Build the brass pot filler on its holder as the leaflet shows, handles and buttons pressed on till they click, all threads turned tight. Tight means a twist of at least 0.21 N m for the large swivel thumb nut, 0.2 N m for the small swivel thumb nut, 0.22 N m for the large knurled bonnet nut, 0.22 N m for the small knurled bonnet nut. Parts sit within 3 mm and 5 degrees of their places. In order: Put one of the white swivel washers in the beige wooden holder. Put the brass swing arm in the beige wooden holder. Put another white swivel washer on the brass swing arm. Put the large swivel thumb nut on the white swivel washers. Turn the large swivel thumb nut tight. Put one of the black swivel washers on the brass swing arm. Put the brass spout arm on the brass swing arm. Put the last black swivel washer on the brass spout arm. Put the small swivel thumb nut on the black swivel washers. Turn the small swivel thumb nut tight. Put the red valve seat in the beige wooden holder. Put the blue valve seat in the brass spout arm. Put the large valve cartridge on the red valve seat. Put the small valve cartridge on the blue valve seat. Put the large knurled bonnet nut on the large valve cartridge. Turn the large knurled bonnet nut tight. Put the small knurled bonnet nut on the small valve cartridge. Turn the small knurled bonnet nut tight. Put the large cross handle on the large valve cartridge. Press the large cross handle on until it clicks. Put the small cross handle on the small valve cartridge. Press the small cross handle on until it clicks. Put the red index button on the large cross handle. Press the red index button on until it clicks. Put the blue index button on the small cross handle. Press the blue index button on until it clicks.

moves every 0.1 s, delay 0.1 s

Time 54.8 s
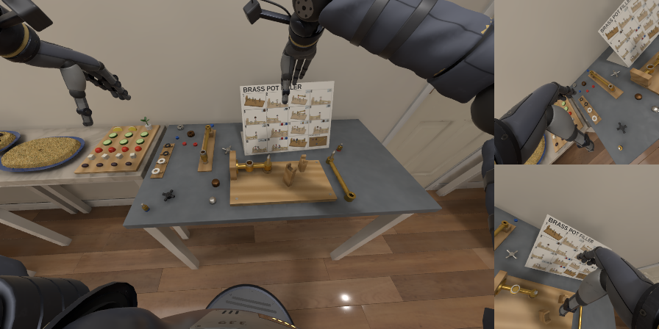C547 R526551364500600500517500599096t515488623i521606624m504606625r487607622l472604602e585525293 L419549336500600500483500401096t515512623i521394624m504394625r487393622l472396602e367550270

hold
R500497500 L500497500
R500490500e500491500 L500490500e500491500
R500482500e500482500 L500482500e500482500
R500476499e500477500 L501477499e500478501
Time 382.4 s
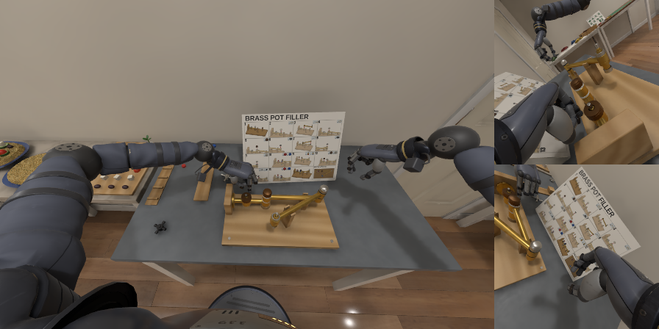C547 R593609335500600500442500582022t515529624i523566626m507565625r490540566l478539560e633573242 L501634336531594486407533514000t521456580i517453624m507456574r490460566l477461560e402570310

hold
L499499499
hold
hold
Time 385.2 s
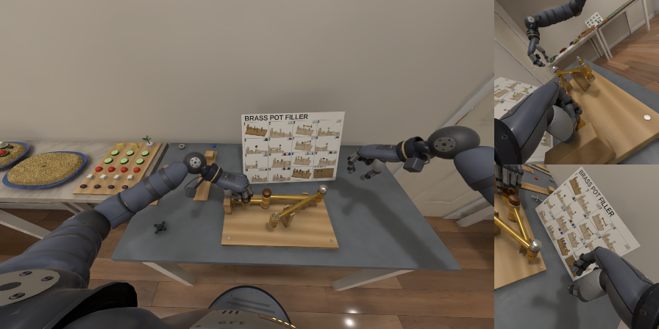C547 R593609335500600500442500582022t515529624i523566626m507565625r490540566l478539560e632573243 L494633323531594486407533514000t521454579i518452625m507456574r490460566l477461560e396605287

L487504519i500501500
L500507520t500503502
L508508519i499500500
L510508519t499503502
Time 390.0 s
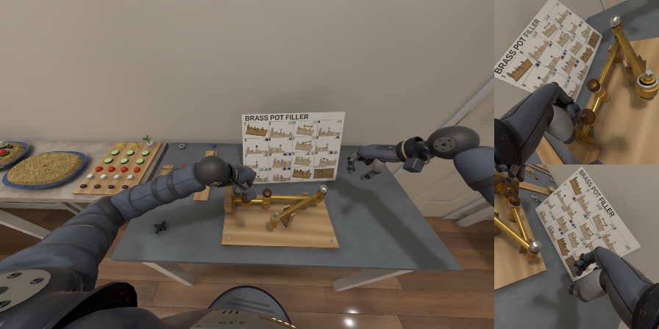C547 R593609335500600500442500582022t515529624i523566626m507565625r490540566l478539560e632573242 L498624327500600500438500422000t521456580i518452625m507456574r490460566l477461560e407604297

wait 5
Li499499500
Lt499500511i499488503m499500507
Lt497512534i500468505m498496526l501500500
Lt495538543i503454502m498472544
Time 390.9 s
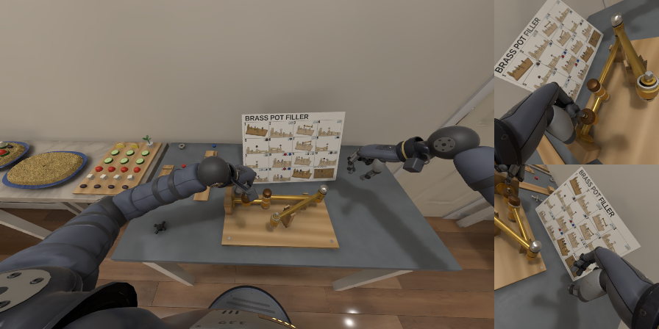C547 R593609335500600500442500582022t515529624i523566626m507565625r490540566l478539560e633573242 L498624327500600500438500421000t521456586i517448626m506457578r490460566l477461560e408604297

Lt495551532i504458499m501448542
Lt497544511i505469495m504451525l501500500
Lt499525498i503482495m500467507
Li503490497m500481500
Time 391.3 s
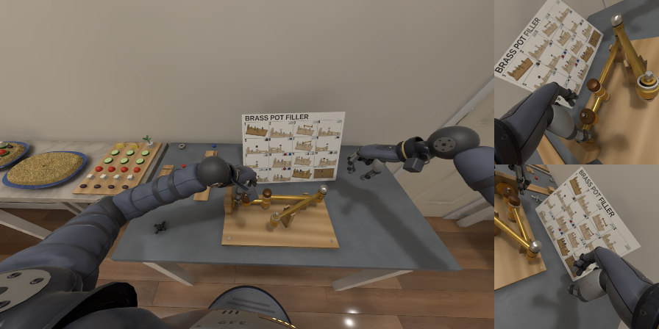C547 R593609335500600500442500582022t515529624i523566626m507565625r490540566l478539560e633573242 L498624327500600500438500421087t515506625i522402627m507408626r490460566l478461560e408604297

Lt500504499
hold
hold
Lt500491501i500504500m500504500
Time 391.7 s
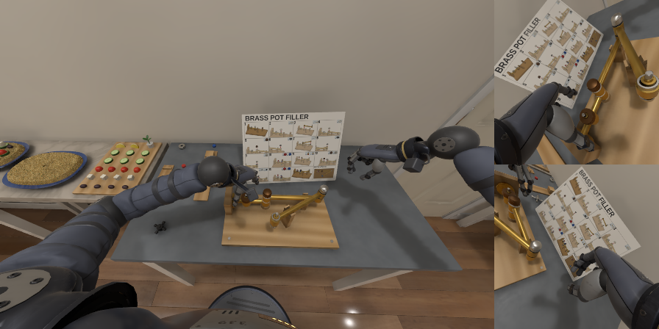C547 R593609335500600500442500582022t515529624i523566626m507565625r490540566l478539560e633573242 L498624327500600500438500421096t515513623i524396625m506394625r490460566l479461560e408604297

Lt500488501i500512500m500512500
Lt500486501m500512500
Lt500487500m500512500
Lt499487500i500508499m500512500
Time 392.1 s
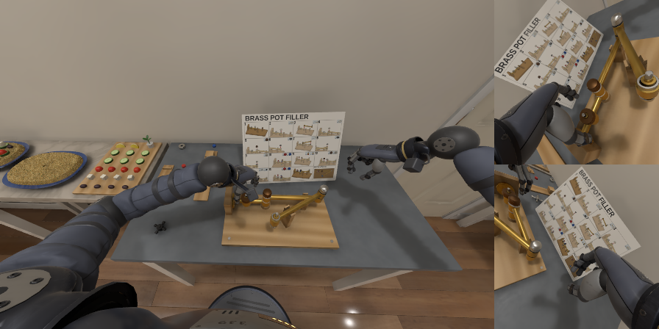C547 R593609335500600500442500582022t515529624i523566626m507565625r490540566l478539560e633573242 L498624327500600500438500421075t516497624i524408625m506407625r490460566l479461560e408604297

Lt499487500i500513500m500512500
Lt500494500i500513500m500512500
Lt500496500i500506500m500505500
Lt500497500i500503500m500505500
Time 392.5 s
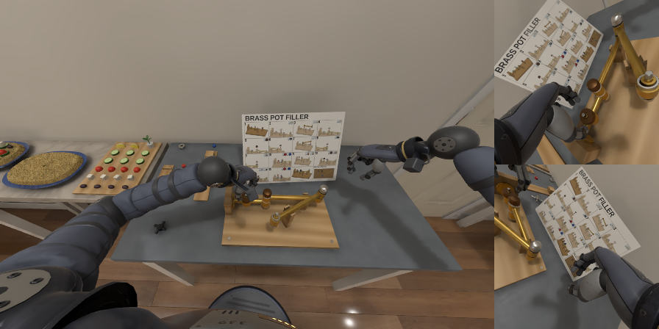C547 R593609335500600500442500582022t515529624i523566626m507565625r490540566l478539560e633573242 L498624327500600500438500421051t515487624i523421625m506420625r490460566l479461560e408604297

Li500502500
Lt500495500i500504500m500504499r500500499l500500499
Lt500499500i500501500m500501500
L500501500
L499505500
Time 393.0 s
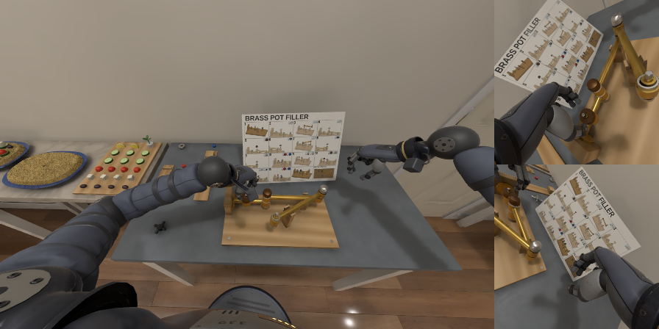C547 R593609335500600500442500582022t515529624i523566626m507565625r490540566l478539560e633573242 L498624327500600500438500421045t515483624i523424625m506423625r490460566l478461559e408604297

L499510501r500500501
L499512501l500500501
L500512500
L500512500
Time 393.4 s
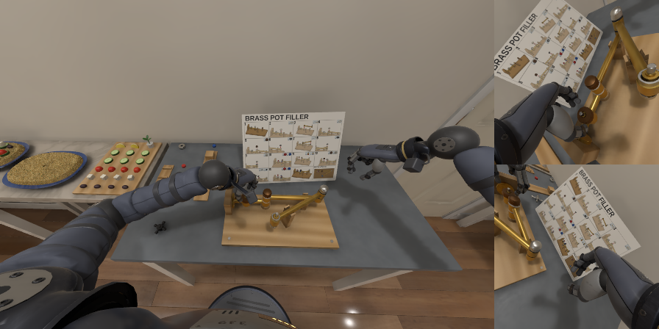C547 R593609335500600500442500582022t515529624i523566626m507565625r490540566l478539560e633573242 L498629328500600500438500421045t515483624i524423625m506423625r490460566l478461560e407605295

L500512500
L500511500
L500510500
L500506500
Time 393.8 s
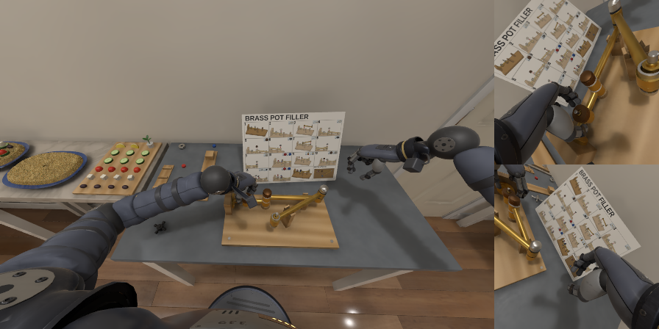C547 R593609335500600500442500582022t515529624i523566626m507565625r490540566l478539560e633573242 L498634328500600500438500421045t515483624i524423625m506423625r490460566l478461560e406607293

hold
hold
Lt500496500i500504500m500504500
Lt500493500i500507500m500508500
Lt501492499i500503500m500504499r500500499l501500499
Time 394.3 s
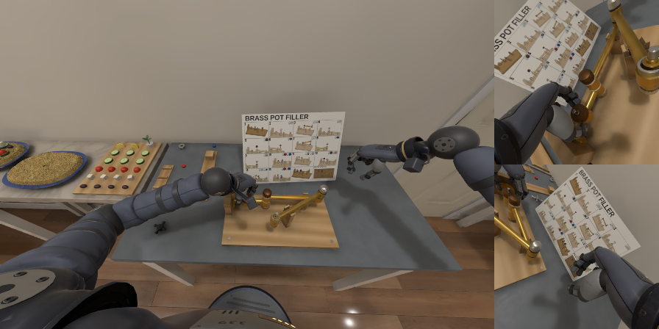C547 R593609335500600500442500582022t515529624i523566626m507565625r490540566l478539560e633573242 L498634328500600500438500421039t515481624i524427625m506427625r490460566l478461560e406607293

Lt500498500i500502500m500503500l501500500
Lt500499500
Lt501488498i499507499m500507499r500500498l500499499
Lt502477494i499512498m500512496r500500497l500500497
Lt503472491i499515497m499514495l501500497
Lr500500497l501500497
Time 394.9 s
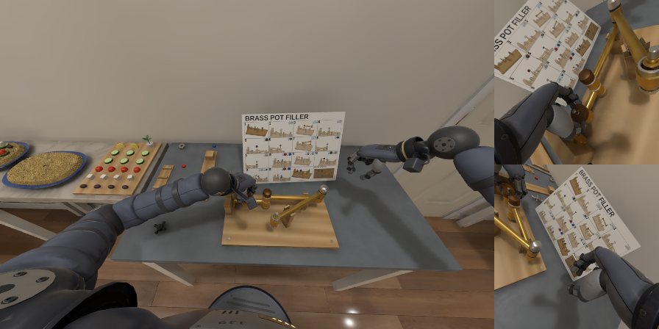C547 R593609335500600500442500582022t515529624i523566626m507565625r490540566l478539560e633573242 L498635328500600500438500421031t515476624i524429625m506430625r490460563l479461557e406607293

Lt502471491i498516496m499515495r500500497
Ll500500498
Lr500500497l500500498
L500500500500501500500i498515496l500499498
L500500500500508500500t502473491m500513495r500499497l500499498e492492503
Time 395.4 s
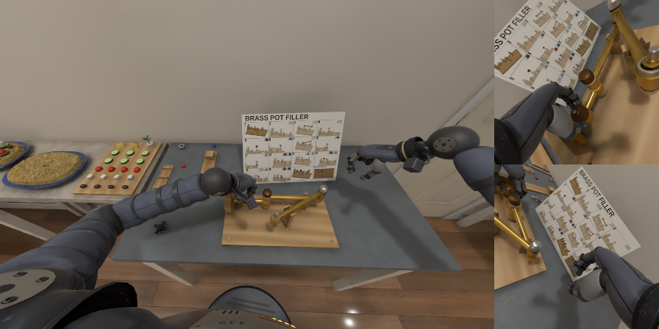C547 R593609335500600500442500582022t515529624i523566626m507565625r490540566l478539560e632573242 L498634328500600500438500421031t515476624i524430625m505431625r490460560l479461554e406607293

L499500500500516500500
L500500500500519500500t501474491i498514496l500499498
L500500500500520500500m501512496r499499498
L501500499500521499500t498473491i499515496
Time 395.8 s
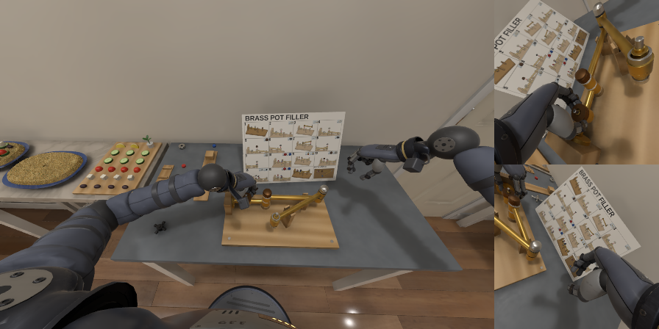C547 R593609335500600500442500582022t515529624i523566626m507565625r490540566l478539560e633573242 L498635328499600500422500437030t518476624i523429625m505432625r490459557l479459552e402602294

L501500498500520499500t497473491i499516496r500499499l500499499
L501500498499520500500t497472491i499517496m500512496r500498499
L501500498499521500500
L501500497500521500500t496473491m500511496
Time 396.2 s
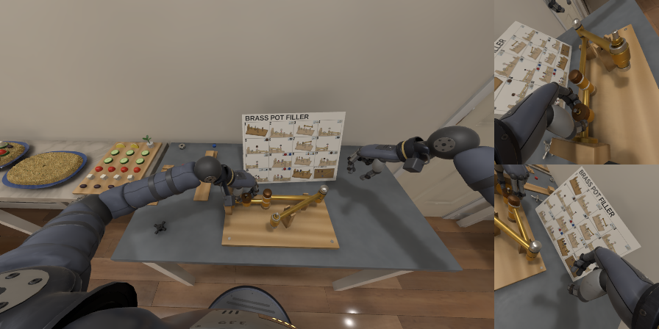C548 R593609335500600500442500582022t515529624i523566626m507565625r490540566l478539560e633573242 L498635329500600500407500463030t519476624i523428625m505433625r490457556l478458551e400598296

L501500497500520500500
L501499496499513500500t494475492i500517496m501509497
hold
L501500496
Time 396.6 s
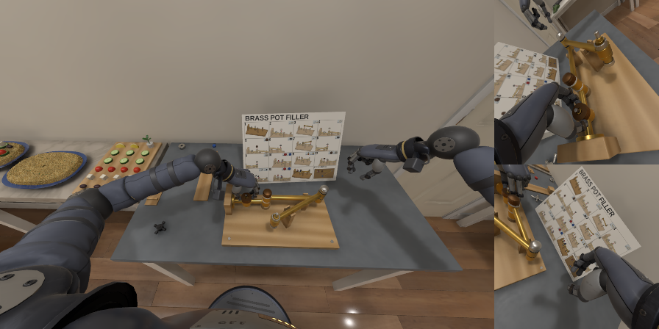C548 R593609335500600500442500582022t515529624i523566626m507565625r490540566l478539560e633573242 L498634329500600500401500483030t519475624i523428626m505433625r490457556l478458551e400596297

Lt492476492i499516496m501508497
hold
Lt492478493i498514496m501508497
Lt494483496i499511498m501506498
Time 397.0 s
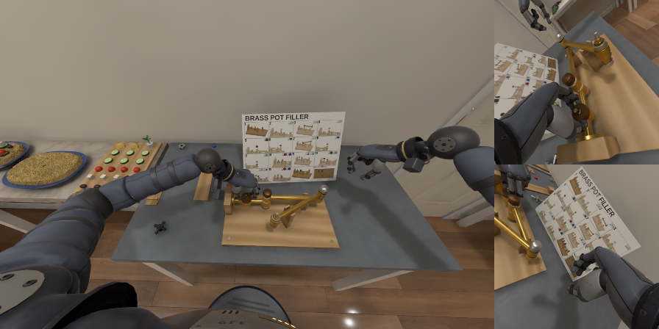C548 R593609335500600500442500582022t515529624i523566626m507565625r490540566l478539560e633573242 L498635329500600500401500483031t517476624i523428626m505433625r490457556l478458551e401596298

Lt498494499i500504499m500502499
Lt500501500i500499500m500499500
Lt500502500i500497500m500498500
Lt500503500i500496500m500497500
L500500499t500503500i500495500m500497500
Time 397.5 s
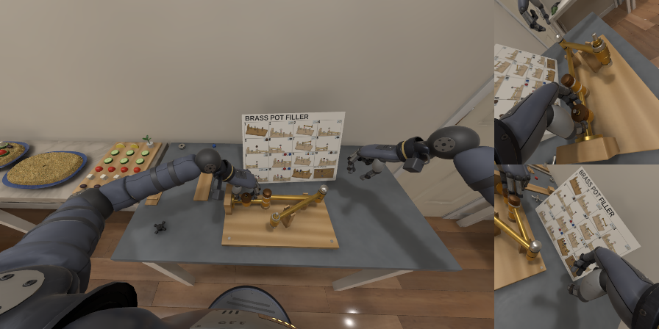C547 R593609335500600500442500582022t515529624i523566626m507565625r490540566l478539560e633573242 L498635328500600500401500484036t517479625i524426626m505429626r490457556l478458551e401596298

Lt499504500i500498500m501494500r500502504l500502504
Ll500501503
Lt498502500r500502507l501502506
Lm501499500r500500504l501500503
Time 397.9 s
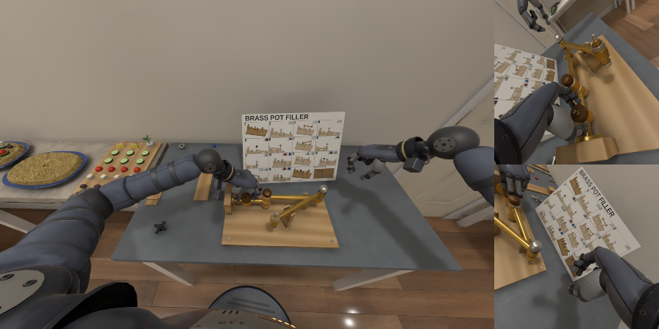C547 R593609335500600500442500582022t515529624i523566626m507565625r490540566l478539560e633573242 L498635328500600500401500484044t516482625i524423626m506424626r490459560l478460554e401596298

L500500500500497500500r500500502l500500503
L500500500500483500500r500500502l500500502
L499500499500469500500t499495500i500505500m500505500r500501504l500501503
L499500499501462500500i500506500
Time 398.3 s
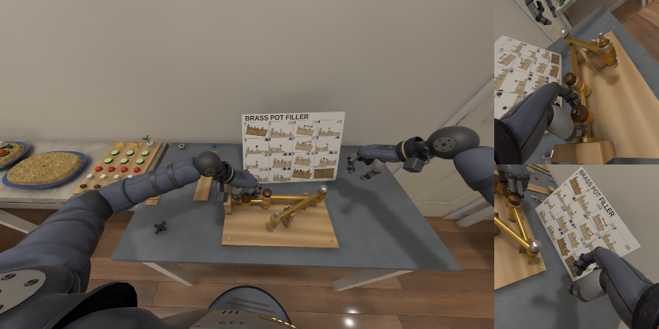C547 R593609335500600500442500582022t515529624i523566626m507565625r490540566l478539560e633573242 L498635328500600500408500461042t515482625i524424626m506424626r490459564l478460558e400598296

L500500499501463500500t500495500i500506500m500506500
L500499500500477500500t500495500i500501500m500506500
L500500501500491500500t500496500m500501500
Lt500496499i499505499m500503499
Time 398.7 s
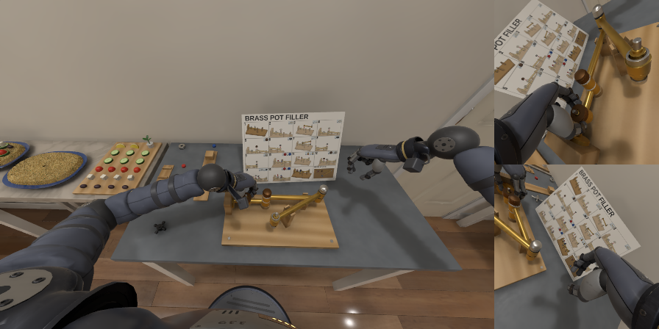C547 R593609335500600500442500582022t515529624i523566626m507565625r490540566l478539560e632573242 L498635328500600500428500431035t515478625i524428626m506429626r490460566l478461560e403603294

L499500500t502483496i499510498m500508497r500500497l501500498
Lt503473491i498515496m499513494
L500500500500502500500t503471490i498517495m499515494r500500497l501499497
L500500500500509500500t503471490i498517496m499515495r500500497l501499497
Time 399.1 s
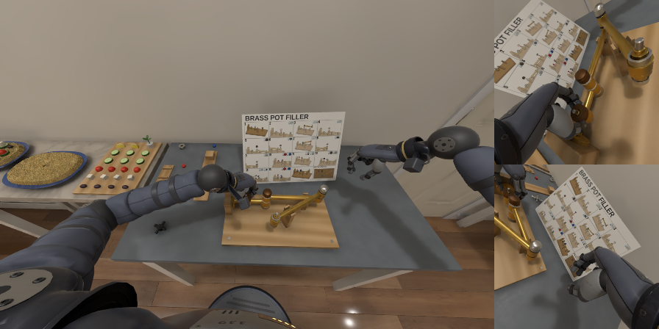C547 R593609335500600500442500582022t515529624i523566626m507565625r490540566l478539560e632573242 L498635328500600500427500432031t515476624i524429625m506430625r490460564l479461557e403603294

L499499500500516500500r500500497
L500499500500519500500t502471490r500500497l500500498
L500500500500520500500t499472490i498517495r500500497l500500498
L501500499500520500500t497473491m501512495l500500498
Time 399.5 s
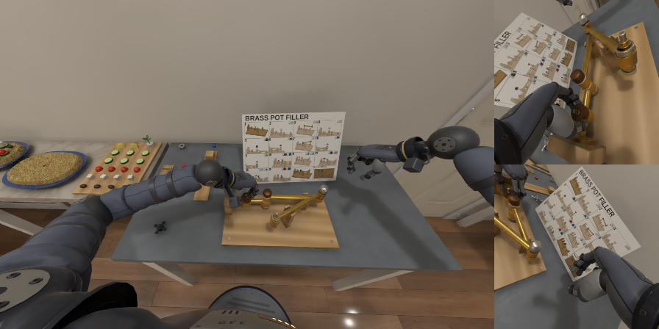C548 R593609335500600500442500582022t515529624i523566626m507565625r490540566l478539560e633573242 L498635328500600500412500453030t521475624i523429626m505432625r490460560l479460554e400599295

L501500499500520500500t494474492i499516496m501510496r500499497l500499498
L500499498500521500500t492475492l500499498
L500499498500520500500t489476492m501508497
L501499497499513500500t488476492r499499499l500499499
